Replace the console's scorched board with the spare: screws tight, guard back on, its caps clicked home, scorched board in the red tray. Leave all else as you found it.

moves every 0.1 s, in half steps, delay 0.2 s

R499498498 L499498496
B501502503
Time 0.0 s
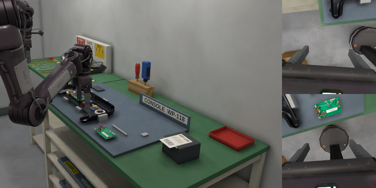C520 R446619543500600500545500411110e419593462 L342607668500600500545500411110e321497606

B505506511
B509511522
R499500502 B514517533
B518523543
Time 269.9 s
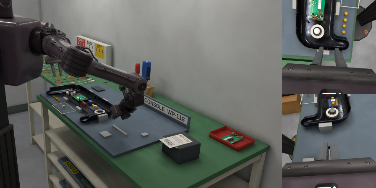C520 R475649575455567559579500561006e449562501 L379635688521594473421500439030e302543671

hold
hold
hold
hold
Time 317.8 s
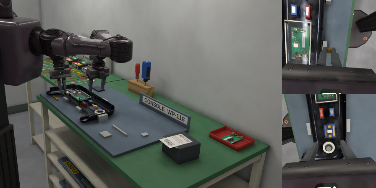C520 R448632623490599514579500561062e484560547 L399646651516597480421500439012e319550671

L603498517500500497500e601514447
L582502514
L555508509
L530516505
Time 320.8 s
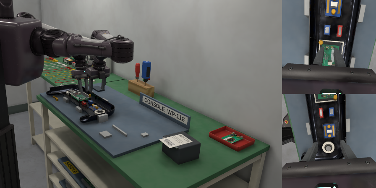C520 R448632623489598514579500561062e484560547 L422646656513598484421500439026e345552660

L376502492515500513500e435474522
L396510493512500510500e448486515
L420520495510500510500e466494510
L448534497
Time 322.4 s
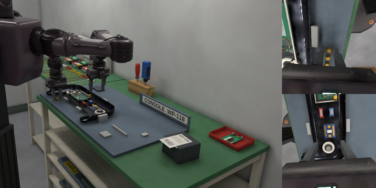C520 R448632623489598514579500561062e484560547 L385660655500600500421500439026e324550669

hold
L497498500500500500474
hold
L499500499
L499500499
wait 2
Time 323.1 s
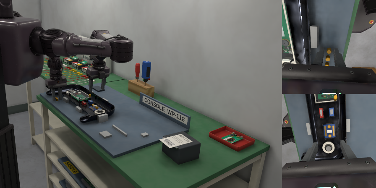C520 R448632623489598514579500561062e484560547 L385661655500600500421500439026e325551669

hold
hold
L499490499
L499476499
L500458497
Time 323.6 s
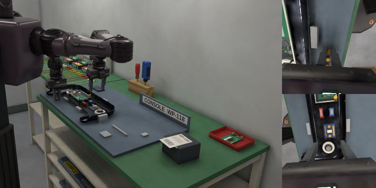C520 R448632623489598514579500561062e484560547 L385661655500600500421500439012e325551669

L504440496e496464496
L526440492e515466489
L554456485e542482483
L580476478e569498474
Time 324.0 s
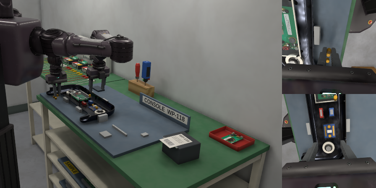C520 R448632623489598514579500561062e484560547 L386652654500600500421500439012e323546669

L599490477e586508464
L599498474e588514457
L587498476e577518456
L564504481e558516463
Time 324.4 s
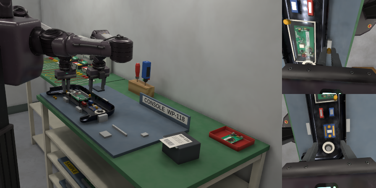C520 R448632623490598514579500561062e484560547 L403646651499600500421500439012e338544663

L539514489
L517518495
L504518499
L499514499
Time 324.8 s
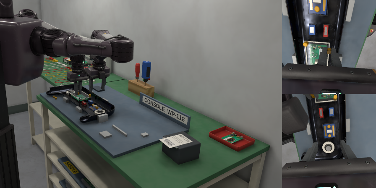C520 R448632623490598514579500561062e484560548 L419647647499600500421500439012e351548655

hold
hold
hold
L497506500
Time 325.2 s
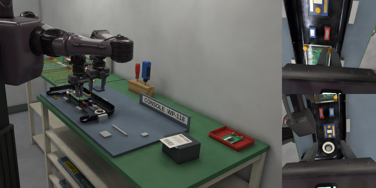C520 R448632623489598514579500561062e484560547 L420651646500600500421500439012e352550654

L497512500
L497514500
L497512500
L497506500
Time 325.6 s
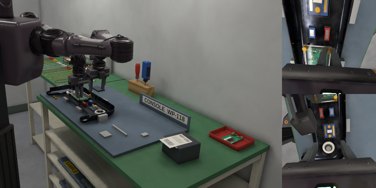C520 R448632623489598514579500561062e484560547 L420652647500600500421500439012e353551654

hold
hold
L497502500500500500514
hold
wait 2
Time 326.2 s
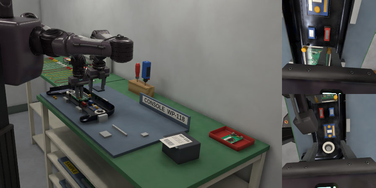C520 R448632623489598514579500561062e484560547 L420653647500600500421500439012e353552654

hold
hold
L497496497
L496484498
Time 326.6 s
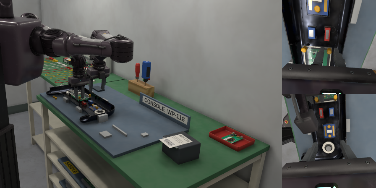C520 R448632623489598514579500561062e484560547 L420654647500600500421500439026e353552654

L492472500
L471464507
L447464516
L418476527e433472540
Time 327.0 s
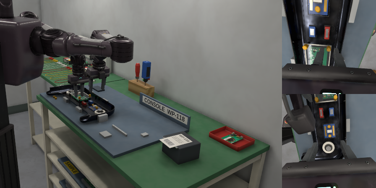C520 R448632623489598514579500561062e484560547 L419650647500600500421500439026e352550655

L397492533e416478545
L388498535e408484542
L394502533e407488535
L415512526500500500500e428498523
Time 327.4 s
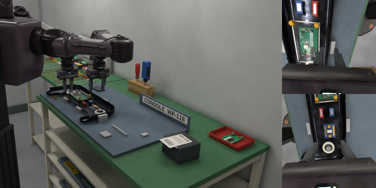C520 R448632623489598514579500561062e484560548 L400646654500600500421500439026e336544664

L440524518e456508514
L463534510
L480540505
L490534501
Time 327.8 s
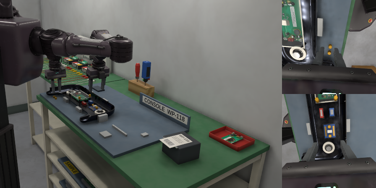C520 R448632623489598514579500561062e484560547 L383650659500600500421500439026e320543669

L496522498
L499510499
hold
hold
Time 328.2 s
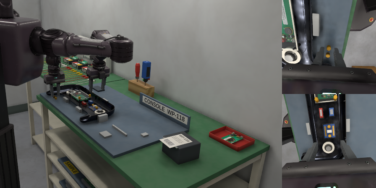C520 R448632623489598514579500561062e484560547 L382656660500600500421500439026e319547670

L497508500
L497518500
L499520499
L499514499
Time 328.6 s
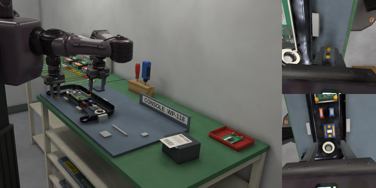C520 R448632623489598514579500561062e484560547 L382658660500600500421500439026e320548670

L497508497
hold
hold
hold
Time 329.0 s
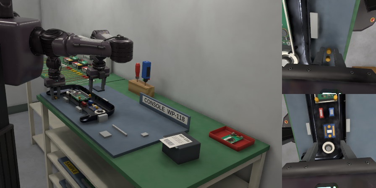C520 R448632623489598514579500561062e484560547 L382661660500600500421500439026e320551671

L497498500500500500474
hold
hold
L499498499
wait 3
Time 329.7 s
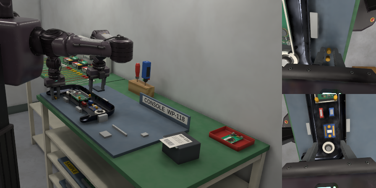C520 R448632623489598514579500561062e484560547 L382661660500600500421500439016e320551671

hold
L497490500
L497476500
L500456500
L507438505e499458493
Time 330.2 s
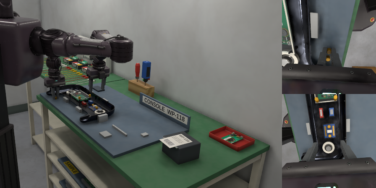C520 R448632623489598514579500561062e484560547 L382660660500600500421500439012e320550671

L525440518e515462489
L551458537
L574478554
L587492564
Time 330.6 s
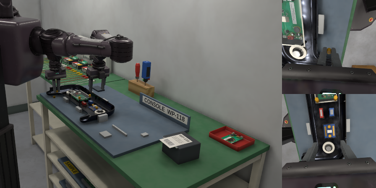C520 R448632623490598514579500561062e484560547 L383650661500600500421500439012e320543669

L587498564
L577498557
L558504542
L534512528
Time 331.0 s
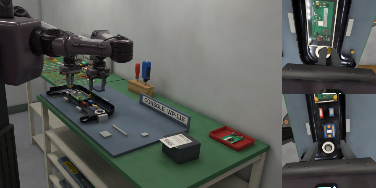C520 R448632624489599514579500561062e484560547 L403646675499600499421499439012e336545664

L516518515
L504520504
L497516500
hold
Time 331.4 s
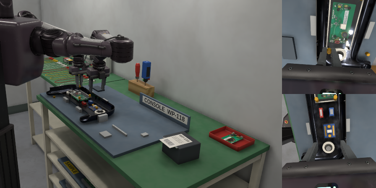C520 R448632623490598514579500561062e484560547 L413648682500600500421500439012e347550659

L496500498
hold
hold
hold
L497504500
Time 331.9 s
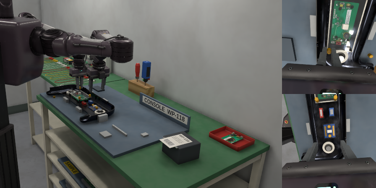C520 R448632623489598514579500561062e484560547 L413651683500600500421500439012e347552659

L497510500
L497514497
L497514497
Le504514499
hold
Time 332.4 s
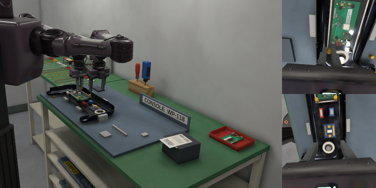C520 R448632623489598514579500561062e484560547 L413653683500600500421500439012e348553658

hold
L496504498500500500514
hold
hold
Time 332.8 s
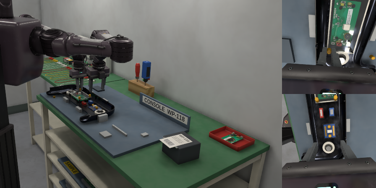C520 R448632623489598514579500561062e484560547 L413653683500600500421500439012e347554659

hold
L499496499
L496484496
L492470494
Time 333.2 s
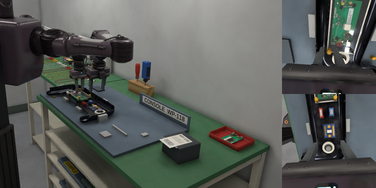C520 R448632624489598514579500561062e484560547 L413654683500600500421500439026e347555659

L472462488
L450462475
L422476463
L404492452
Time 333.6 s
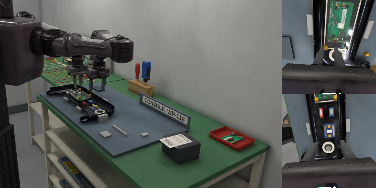C520 R448632623489598514579500561062e484560547 L409648681500600500421500439026e344551661

L397500448
L400502448
L420512457
L443524468
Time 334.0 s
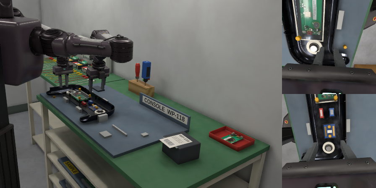C520 R448632623489598514579500561062e484560547 L389646671500600501421501439026e323546669

L465536480
L481540491e500518503
L490534495e507516502
L497522497e504510502
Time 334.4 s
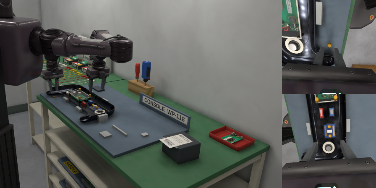C520 R448632623489598514579500561062e484560547 L378652665500600500421500439026e313548671

L497512497
hold
hold
hold
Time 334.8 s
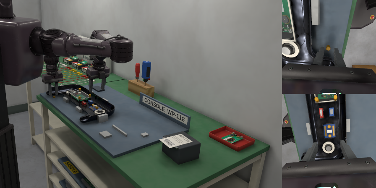C520 R448632623489598514579500561062e484560547 L377657665500600500421500439026e314550672

L500508500
L503516500
L501518499
L499514499
hold
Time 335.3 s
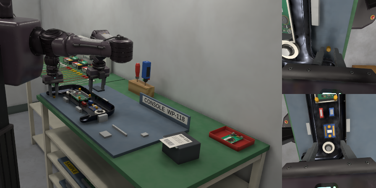C520 R448632623489598514579500561062e484560547 L378659665500600500421500439026e315551672

hold
L499500499
hold
L497500500500500500474
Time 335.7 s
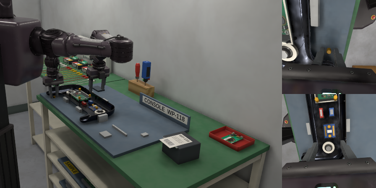C520 R448632623489598514579500561062e484560547 L378661665500600500421500439026e315552672

L497498500
hold
hold
hold
hold
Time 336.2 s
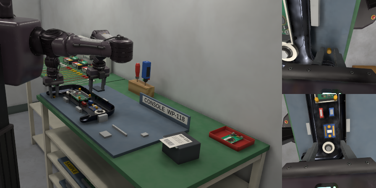C520 R448632623489598514579500561062e484560547 L378661665500600500421500439019e315553672

L497496497
L497484497
L499468499
L504450502
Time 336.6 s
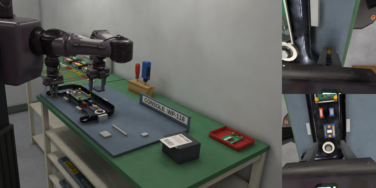C520 R448632623489598514579500561062e484560547 L378660665500600500421500439012e315552672

L514436506
L536448513
L563466521
L575484526e567498484
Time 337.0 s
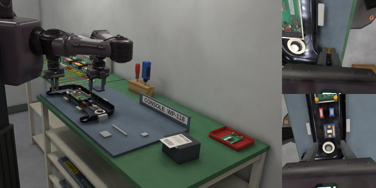C520 R448632623490598514579500561062e484560547 L381649666500600500421500439012e314547671

L573496525e567502481
L553508519e553508484
L529514511
L511518503
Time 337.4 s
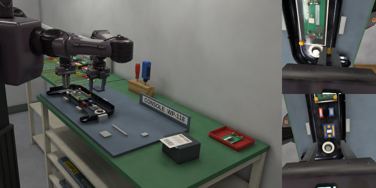C520 R448632623489598514579500561062e484560547 L397646671499600500421499439012e328546668

L500518500
L496510498
R499498499
hold
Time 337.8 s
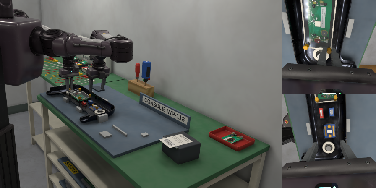C520 R448632623490598514579500561062e484560547 L400650673500600500421500439012e332549666

hold
hold
L497500500
L499502501
hold
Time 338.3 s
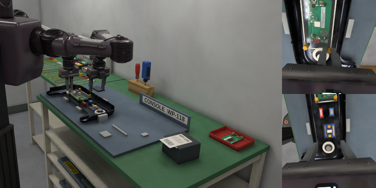C520 R448632623489598514579500561062e484560547 L400650672500600500421500439012e332549666

hold
hold
L496504498
L496510498
L497510497
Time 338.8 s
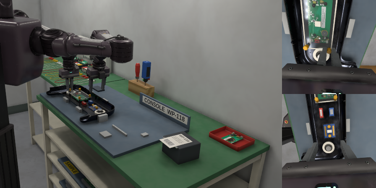C520 R448632623489598514579500561062e484560547 L400651673500600500421500439012e333549666

L499508499
L497506500
hold
hold
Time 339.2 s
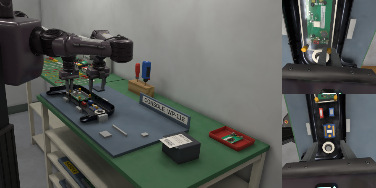C520 R448632623489598514579500561062e484560547 L400653673500600500421500439012e333551666

R491502511499500499460 L496502498500500500512
R485508528497500497460
R475516550493500495460e514468591
R466522569492500494500e506460628
R461524585492500491500
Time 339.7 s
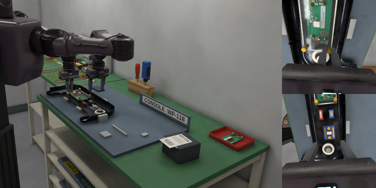C520 R447633626490599513579500561062e485558553 L400653673500600500421500439012e333551666

R454528589489500491460
R454528583490500493464e461476640
R460528572493500493500e453478617 L499494496
R474528549496500496500e460492581 L499486496
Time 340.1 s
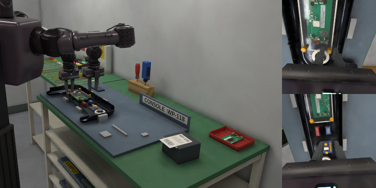C520 R439639644496600505579500561022e483551584 L400654673500600500421500439024e333551667

R483532526497500497500 L499478496
R493526510 L500478497
R497518500 L500482497
R499508499 L497490497
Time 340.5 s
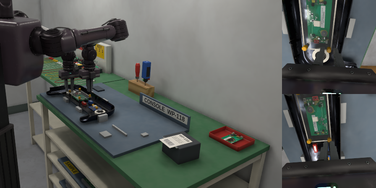C520 R433646657500600500579500561000e475549603 L400651673500600500421500439024e333550666

R497502500
hold
hold
hold
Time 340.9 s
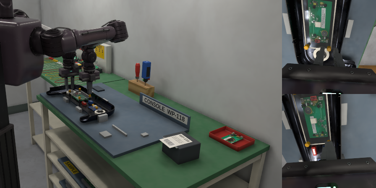C520 R433649657500600500579500561000e475550604 L400649672500600500421500439024e332549666

hold
L499498499499500499476
hold
hold
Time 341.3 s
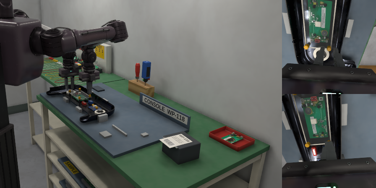C520 R433649657500600500579500561000e475550604 L400649672500600500421500439024e332549666

L496500498
hold
hold
hold
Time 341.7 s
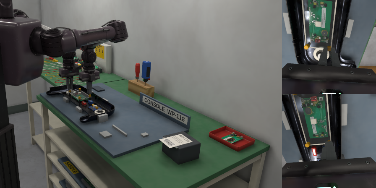C520 R433649657500600500579500561000e475550604 L400649673500600499421500439001e332549667

hold
R497502497 L497502497
R497510497 L497510497
R499516499 L497516500
R499518499 L497518500
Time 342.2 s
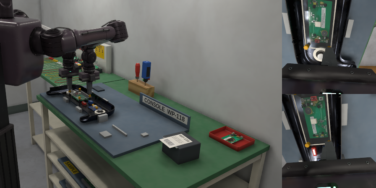C520 R433649657500600500579500561000e475550604 L400650672500600499421500439000e332549667

R499522499 L497524500
R499526499 L497530500
R499528499 L497532500
hold
